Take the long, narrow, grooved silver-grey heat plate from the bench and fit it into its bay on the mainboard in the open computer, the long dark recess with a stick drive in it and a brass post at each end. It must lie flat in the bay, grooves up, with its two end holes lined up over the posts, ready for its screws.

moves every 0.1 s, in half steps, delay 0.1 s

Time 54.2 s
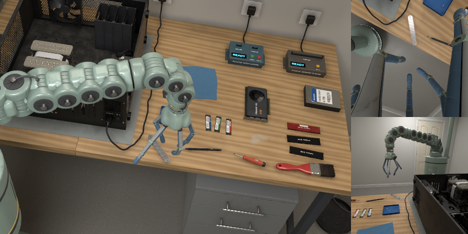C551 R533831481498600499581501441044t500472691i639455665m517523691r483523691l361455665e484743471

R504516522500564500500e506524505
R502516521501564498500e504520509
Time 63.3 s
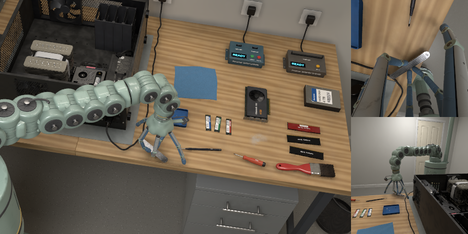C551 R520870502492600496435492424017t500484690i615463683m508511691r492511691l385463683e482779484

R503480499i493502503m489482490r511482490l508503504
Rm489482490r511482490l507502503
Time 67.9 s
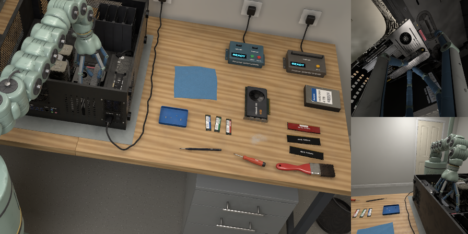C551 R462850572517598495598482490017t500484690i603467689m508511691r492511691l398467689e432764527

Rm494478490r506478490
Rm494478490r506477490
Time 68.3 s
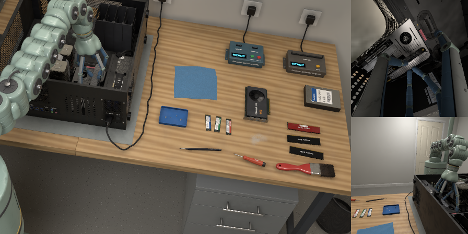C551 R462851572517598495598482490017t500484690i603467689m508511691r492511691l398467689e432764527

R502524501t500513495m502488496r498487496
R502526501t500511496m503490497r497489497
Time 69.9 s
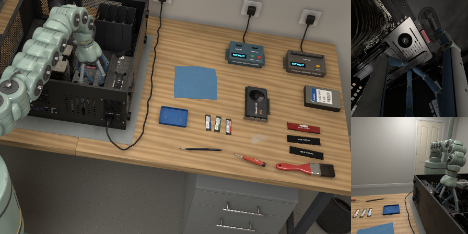C551 R462859572517598497598482490019t500484691i607465687m509513691r491512691l393465687e433767527

Rm502494499r498494499
Ri501500499m502494499r498494499l499500500
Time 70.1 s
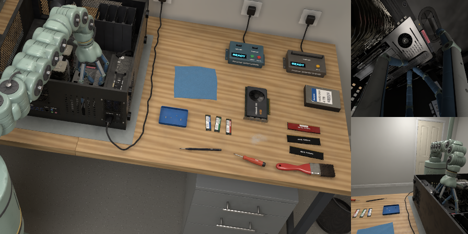C551 R462859572517598497598482490019t500484691i607465687m509513691r491513691l392465687e433767527

Rm502494499r498494499
Ri501500500m502494499r498494499
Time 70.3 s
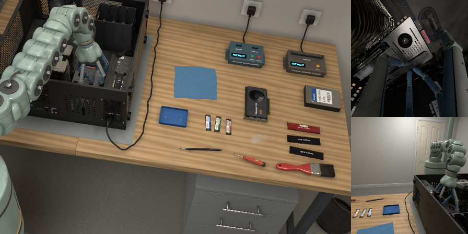C551 R462859572517598497598483490019t500484691i608465686m509513691r491513691l392465686e433767527

R500502500m502494498r498494498
R500504500500502500500m502494498r498494498
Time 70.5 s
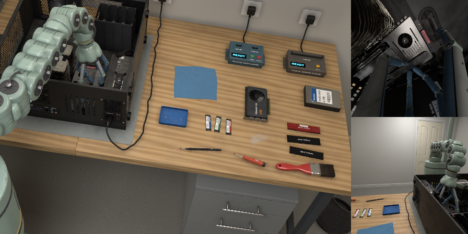C551 R462859572517598497598483490019t500484691i609465686m509513691r491513691l392465687e433767527

Rm502494498r498494498
Rt500505498m502494499r498494499
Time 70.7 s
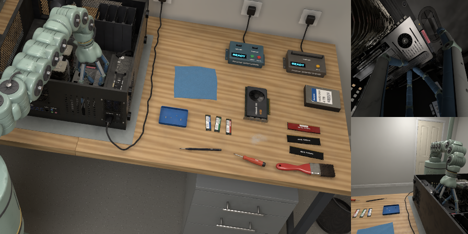C551 R462859572517598497598483489019t500484690i609465686m509513691r491513691l392465687e433768527

Rm502494499r498494499
Rm502494499r498494499
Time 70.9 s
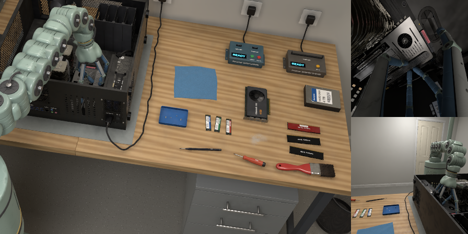C551 R462860572517598497598483489019t500484690i609465686m509513691r491513691l392465687e433768527

Rm502494498r498494498
Rm502494498r498494498
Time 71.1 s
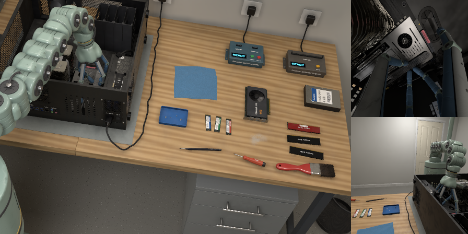C551 R462860572517598497598483489019t500484690i609465686m509513691r491513691l392465687e433768527

R498500499500498500500m502494499r498494499
Rm502494499r498494499
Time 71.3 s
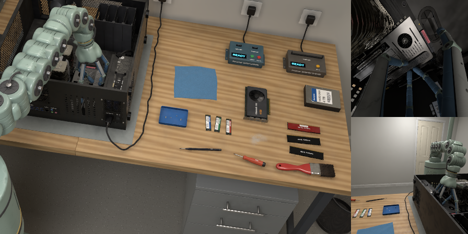C551 R462860572517598497598483489019t500484690i609465686m509513691r491513691l392465687e433768527

Rm502494499r499494499
Rm502494499r499494499
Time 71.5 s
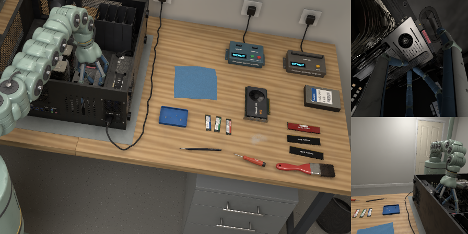C551 R462860572517598497598483490019t500484690i609465686m509513691r491513691l392465687e433767527

Rm502494499r499494499
Rm502494498r499494498
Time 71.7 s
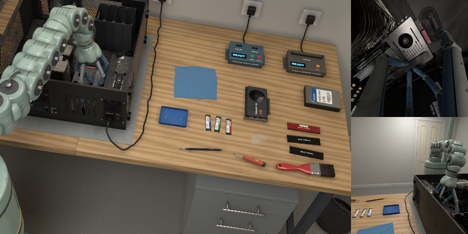C551 R462860572517598497598483490019t500484690i609465686m509513691r491513691l392465687e433767527

Rt500503499m501497499r499497499
Rt500501500m500501500r500500499
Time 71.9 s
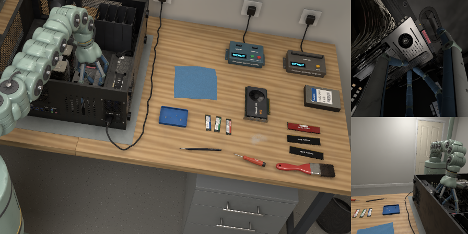C551 R462860572517598497598483490019t500484690i609465686m509513691r491513691l392465687e433767527

Rt500499500r499501500
Rt500498500m501501500r499501500
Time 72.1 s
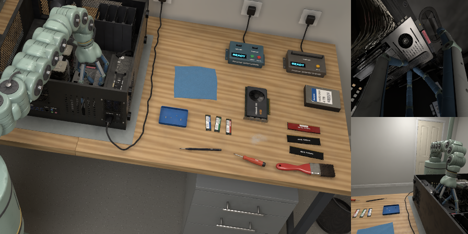C551 R462859572517598497598483490020t500484690i609465686m510514691r490513691l392465687e433767527

Rt500497500m501502500r499502500
Rt500496500m502503500r498503500
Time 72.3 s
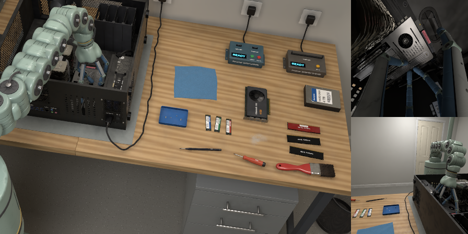C551 R462859572517598497598483490022t500483690i609465686m510514691r490514691l392465687e433767527

Rt500496500
hold
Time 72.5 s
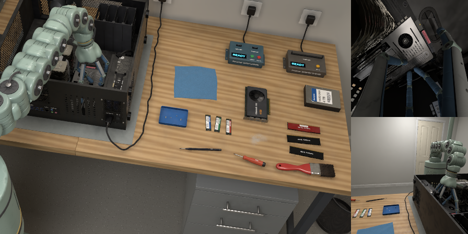C551 R462859572517598497598483490026t500481690i609465686m512516691r489516691l392465687e433767527

hold
R500502500t500498501
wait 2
R498486499
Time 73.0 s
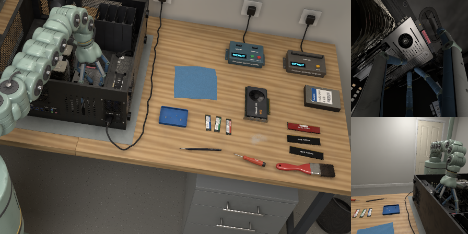C551 R462859572517598497598483490028t500480690i609465686m512517691r488517691l392465687e433767527

R497466501
R496440503501500498500t500500501i510497494m501501500r499501500l490497494e497466496
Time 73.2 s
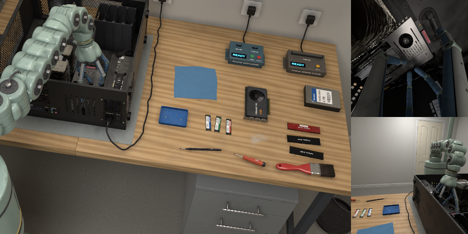C551 R462858572517598497598483490029t500478691i609465686m512517691r488517691l392465687e432766527

R497422505i518494488l481494488e494460495
R498408504501500498500i521493486l481494487e490448493
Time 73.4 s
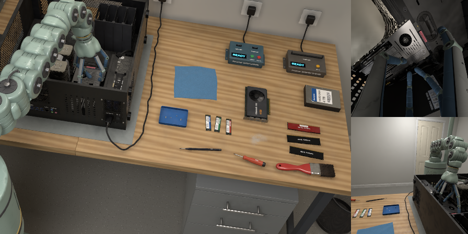C551 R461851572518598498598482490030t500478691i614463683m512517691r488517691l386463683e432763526

R497400501503500499500i517494487l484495488
R499396502503500499500i511497491l489496491e484426492
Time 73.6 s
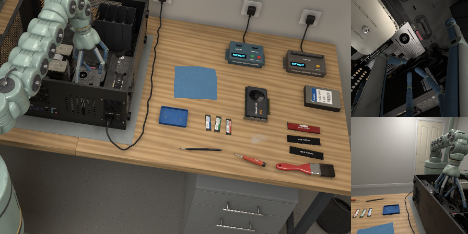C551 R461840573519598499598481490031t500478692i629458673m513518691r487518691l372459674e431757525

R500396500503500499500t500497500i506498495m502502500r498502500l492497494e481424497
R496412500501500498500t500491500i503499497m505507500r495507500e481444502
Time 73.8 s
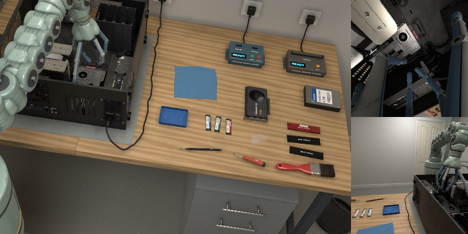C551 R461829573519598501598481490031t500478692i636456668m513518691r487518691l365456668e430748524

R500424500t500488500m507510500r493510500l498499498e480460503
R499448502501500498500i501500499e487474504
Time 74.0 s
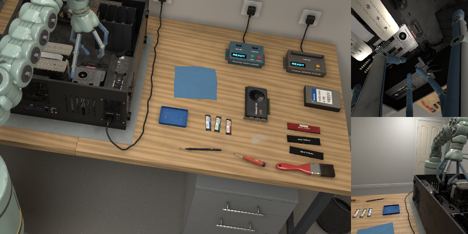C551 R461820573520598502598481489043t500472692i637455666m516522691r484522691l362455666e428741524

R497466501e489484503
R501484498
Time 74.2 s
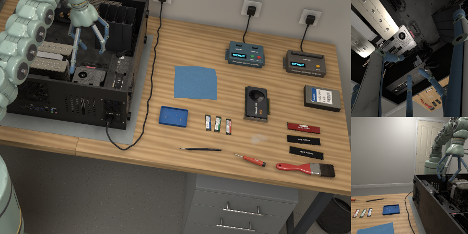C551 R461815573520598502597480489055t500466692i638455665m520527691r480527691l362455666e426737524

hold
R500500500
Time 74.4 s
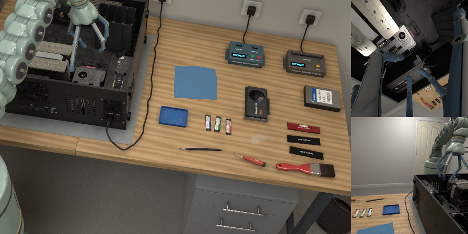C551 R461813573520598502597480489056t500466692i638455665m520528691r480528691l362455665e425736524

R500500500
hold
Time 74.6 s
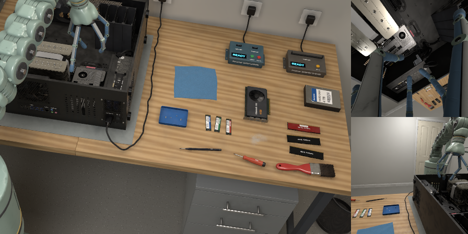C551 R461813573520598502597480489056t500466692i638455665m520528691r480528691l362455665e425737524

hold
hold
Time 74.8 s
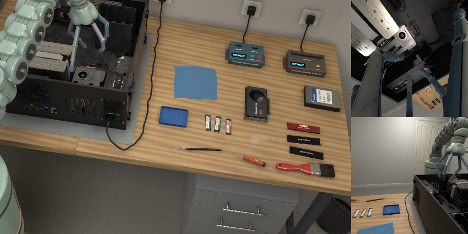C551 R461813573520598502597480489056t500466692i638455665m520528691r480528691l362455665e425737524

hold
hold
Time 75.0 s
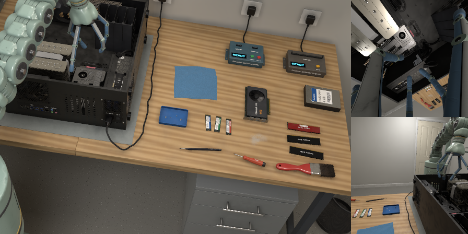C551 R461813573520598502597480489056t500466692i638455665m520528691r480528691l362455665e425737524

hold
hold
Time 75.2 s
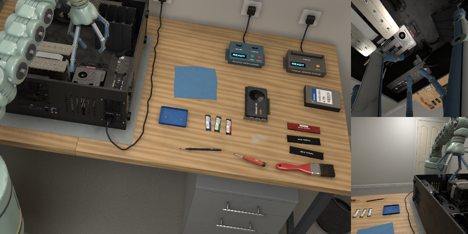C551 R461813573520598502597480489056t500466692i638455665m520528691r480528691l362455665e425737524

hold
hold
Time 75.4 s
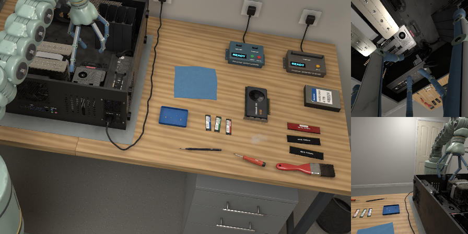C551 R461813573520598502597480489056t500466692i638455665m520528691r480528691l362455665e425737524

done
